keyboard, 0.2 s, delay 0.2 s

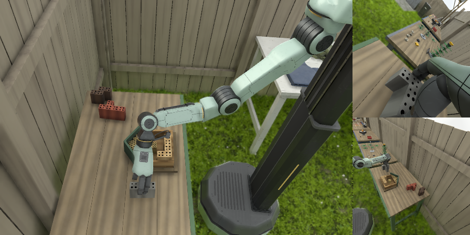R -37 1041 589, -14 99 -1, 6 0 -100, 101, tips 19 -4 149, 30 117 150, 8 117 150, -14 52 68. Base. Camera 1174, 8 73 67, 99 -10 0

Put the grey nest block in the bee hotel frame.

> r15 x14
